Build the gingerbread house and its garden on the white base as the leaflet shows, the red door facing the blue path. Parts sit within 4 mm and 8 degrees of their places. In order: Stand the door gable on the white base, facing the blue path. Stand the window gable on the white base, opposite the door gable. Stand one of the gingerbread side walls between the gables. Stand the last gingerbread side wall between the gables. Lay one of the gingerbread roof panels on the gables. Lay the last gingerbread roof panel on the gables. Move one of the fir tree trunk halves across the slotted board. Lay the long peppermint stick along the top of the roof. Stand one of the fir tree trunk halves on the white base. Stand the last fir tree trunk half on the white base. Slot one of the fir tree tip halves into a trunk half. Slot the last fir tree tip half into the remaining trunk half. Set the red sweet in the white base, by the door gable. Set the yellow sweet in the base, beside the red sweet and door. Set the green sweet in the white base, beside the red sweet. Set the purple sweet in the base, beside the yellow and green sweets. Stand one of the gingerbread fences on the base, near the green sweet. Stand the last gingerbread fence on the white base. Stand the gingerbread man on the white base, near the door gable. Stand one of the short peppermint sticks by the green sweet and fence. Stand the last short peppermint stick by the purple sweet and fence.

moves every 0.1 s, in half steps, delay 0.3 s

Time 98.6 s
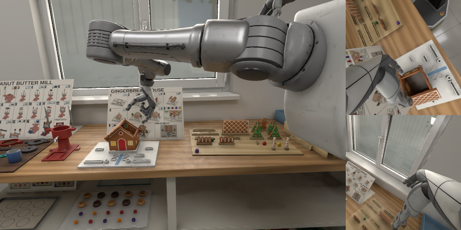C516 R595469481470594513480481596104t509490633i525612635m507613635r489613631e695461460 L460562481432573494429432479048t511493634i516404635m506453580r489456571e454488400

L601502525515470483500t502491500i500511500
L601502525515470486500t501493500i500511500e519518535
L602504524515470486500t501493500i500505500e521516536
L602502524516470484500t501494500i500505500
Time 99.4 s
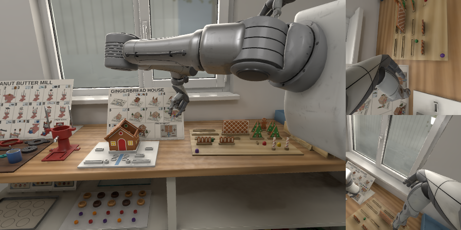C516 R595469481470594513480481596104t509490633i525612635m507613635r489613631e694461460 L504564493455588486438457434017t515473634i517426635m506453580r489456571e462496414

L601504523515470486500t500501500i499500500
L601504523516470484500t500501500e543534544
L601504523516468484500t500495499i501505499m500500499r500500499
L601502523516468484500t500501500i500499500m500500501r500501500
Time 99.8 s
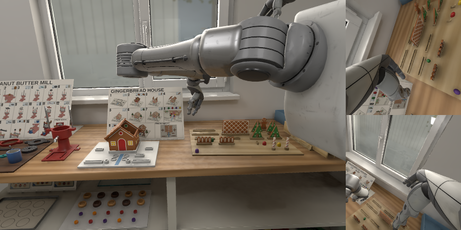C516 R595469481470594513480481596104t509490633i525612635m507613635r489613631e694461460 L523565498467593486450470419015t515472634i516428635m506453580r489456571e467501420

L601504523516470484500t500500501i500501500m500500501
L601506523517470487500i499497501r500500501
L600506520515470486500
L599508521515470486500
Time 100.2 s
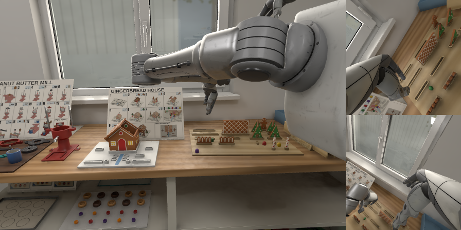C516 R595469481470594513480481596104t509490633i525612635m507613635r489613631e694461460 L545566503481598490468484407011t515469633i517431635m507453579r489456571e477509429

L595510519515470486500e579544535
L583516517514474488500e574538528
L566522514512480491500e563536519
L538526506508488495500
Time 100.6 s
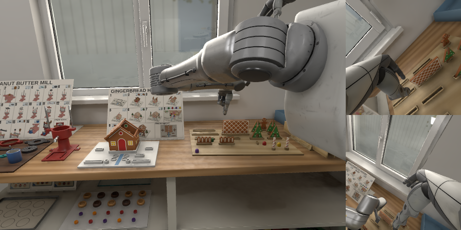C516 R595469481470594513480481596104t509490633i525612635m507613635r489613631e694461460 L567568509493600498489497401015t515472634i516427636m507453580r489457572e491520438

L513526501
L500518500
L498510499
hold
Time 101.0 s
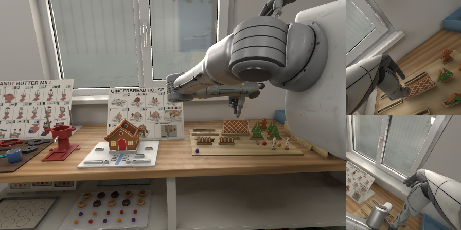C516 R595469482470594513480481596104t509490633i525612635m507613635r489613631e694461460 L582573513499600505505505400015t515472634i516427636m507453580r489456572e505528442

hold
hold
hold
hold
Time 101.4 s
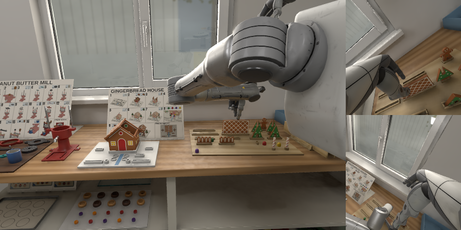C516 R595469481470594513480481596104t509490633i525612635m507613635r489613631e695461460 L582575513499600505505505400015t515472634i516427636m507453580r489456572e505529442

L495500497
hold
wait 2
L498516499t501496500i500503500
L498532499t501494500i500506500
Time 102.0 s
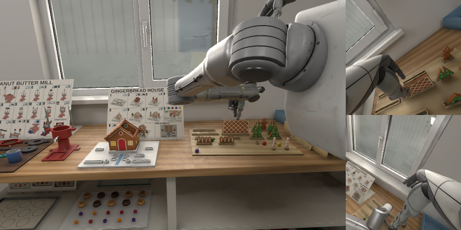C516 R595469481470594513480481596104t509490633i525612635m507613635r489613631e695461460 L582576513499600505505505400015t515472634i516427636m507453580r489456572e504529442

L498534499t501494500
L498524499t501495500i501506500
L498514496t501495500i501506500
L499504497t501496500i501506500
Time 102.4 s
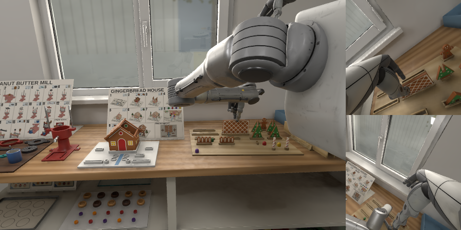C516 R595469481470594513480481596104t509490633i525612635m507613635r489613631e695461460 L582579513499600505505505400011t515469634i516430636m507453580r489456572e505531441

Lt501496500i500506500
Lt501496500i501506500
Lt501496500i501506500
Lt500497499i500505498
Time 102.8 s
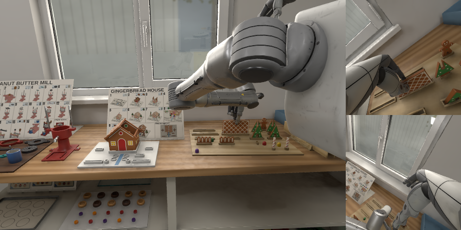C516 R595469481470594513480481596104t509490633i525612635m507613635r489613631e695461460 L581583513499600505505505400001t516462634i517437636m507453581r489456572e505533440

Lt501490497i501511496m500500498r500500498
L499498497t502483494i503517493m500500496r500500497
Lt502480492i503518492r500500497
L499494497t502480492i503519492m500500496r500500497
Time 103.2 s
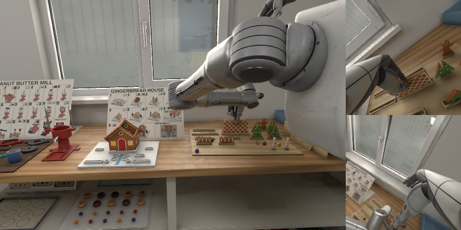C516 R595469481470594513480481596104t509490633i525612635m507613635r489613631e695461460 L582583514499600505505505400000t517461635i518441636m507453581r489456572e505533440

L499486497t502481493m500500497r500500497
L497474498501498498500t502481493m500500497r500500497
L482468494499494497500t502481493m500500497r500499497e487482502
L462466489497488498500t502481493m500500497r500499497e474480496
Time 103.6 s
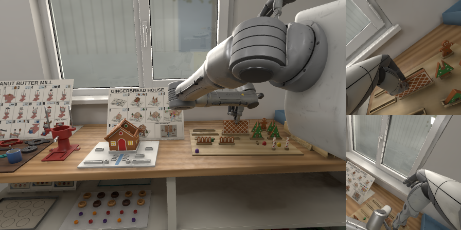C516 R595469482470594513480481596104t509490633i525612635m507613635r489613631e695461460 L582583514499600505505505400000t517459634i518442636m507453576r489456568e505533440

L434468482494480494500t502481493m500500497r500499497e457484486
L409472476491472492500t502481493m500500497r500499497e442492472
L394476474489466491500t502481493m500500497e436490467
L391478472489464491500t502481493m500499498r500499498e435486464
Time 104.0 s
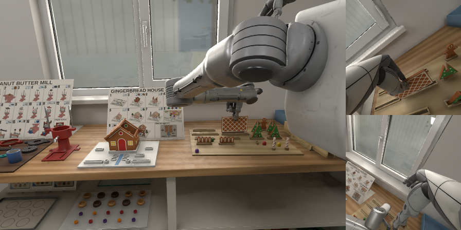C516 R595469482470594513480481596104t509490633i525612635m507613635r489613631e695461460 L578577513501600505509505401000t517459634i518442636m507453572r489456564e502530440

L391482472489466491500t502481493m500499498r500499498
L391482472489466491500t502481493r500499499
L391482472489464491500t502481493m500499499
L391482472489464491500t502481493
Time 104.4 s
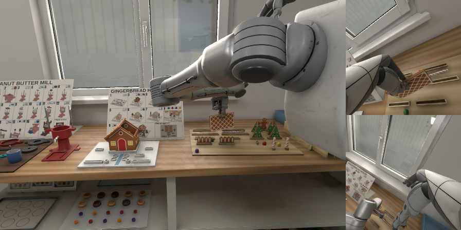C516 R595469481470594513480481596104t509490633i525612635m507613635r489613631e695461460 L557572507507600499532497405000t517459634i518442636m507453569r489454561e488528432

L392484471486466492500t502481493e448478455
L390484470486466492500t502481493e451472457
L391480472489464491500t502481493e453474454
L391482472489464491500t502481493e458476454
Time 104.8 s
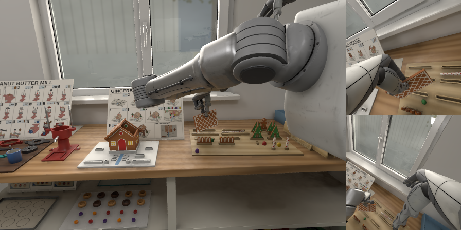C516 R595469481470594513480481596104t509490633i525612635m507613635r489613631e695461460 L534569502516599495555487417000t517459634i518442636m507451568r489454560e475526422

L391482472489466491500t502481493
L392482471489466491500t502481493
L394482472489466491500t502481493
L394482472489466491500t502481493
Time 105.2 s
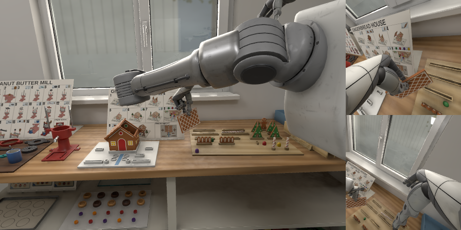C516 R595469481470594513480481596104t509490633i525612635m507613635r489613631e695461460 L511565495525597492573476435000t517459634i518442636m507451568r489454560e464520411

L394482472488466493500t502481493
L395482470490466494500t502481493e479468469
L395482470491466492500t502481493
L395482470491464492500t502481493
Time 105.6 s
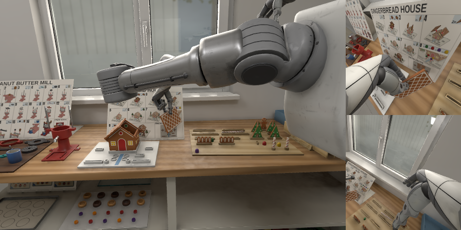C516 R595469481470594513480481596104t509490633i525612635m507613635r489613631e695461460 L485561489535593492585465461000t517459634i518442636m507451568r489454560e455514398

L395484470489466491500t502481493
L398488472491468492500t502481493
L412496476491472495500t502481493
L433506479493478496500t502481493
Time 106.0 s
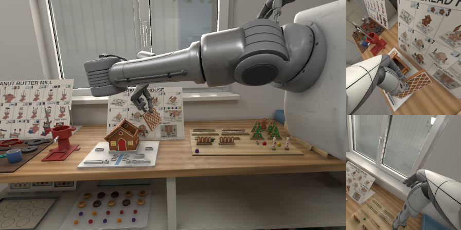C516 R595469481470594513480481596104t509490633i525612635m507613635r489613631e695461460 L465559483542591495589458484000t517459634i518442636m507451568r489454560e452509392

L465516489497486498500t502481493
L490520494t502481493
L502516497t502481493
L504506498t502481493
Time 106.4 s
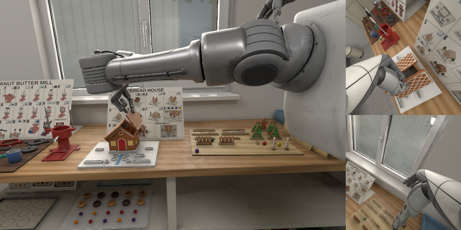C516 R594469481470594513480481596104t509490633i525612635m507613635r489613631e695461460 L446558478549587499587452505000t517459634i518442636m507451568r489454560e451507390

L503500499t502481493
Lt502481493
Lt502481493
Lt502481493
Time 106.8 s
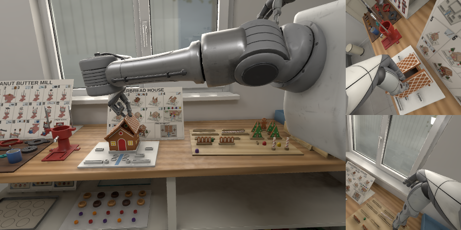C516 R595469481470594513480481596104t509490633i525612635m507613635r489613631e695461460 L444562478548587499587452508000t517459634i518442636m507451568r489454560e451508390

Lt502481493
Lt502481493
L507496497t502481493
Lt502481493
L505496499t502481493
Lt502481493
Lt502481493
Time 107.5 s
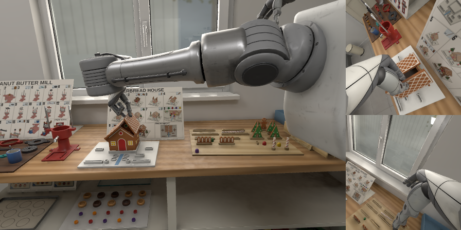C516 R595469481470594513480481596104t509490633i525612635m507613635r489613631e695461460 L444562478548588499587452508000t517459634i518442636m507451568r489454560e451508390

Lt502481493
L502500497t502481493
L502506497498502499500t502481493
L502510497498504499500t502481493
L504510498t502481493
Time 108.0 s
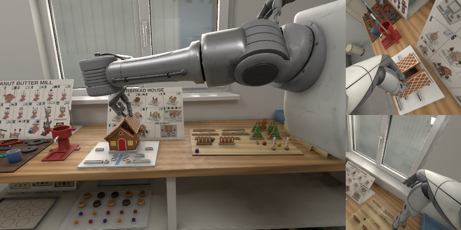C516 R595469481470594513480481596104t509490633i525612635m507613635r489613631e695461460 L445562478548588499587452508000t517459634i518442636m507451568r489454560e451508390

L504510498t502481493
L502510497t502481493
L502506497t502481493
L502502497t502481493
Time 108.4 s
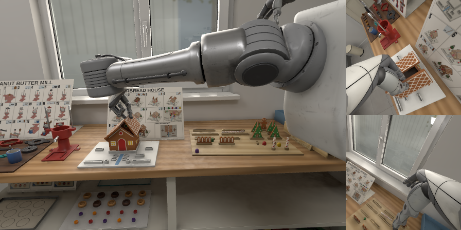C516 R595469481470594513480481596104t509490633i525612635m507613635r489613631e695461460 L445564478549587498587451506000t517459634i518442636m507451568r489454560e451509390

Lt502481493
Lt502481493
Lt502481493
Lt501489496i502511496
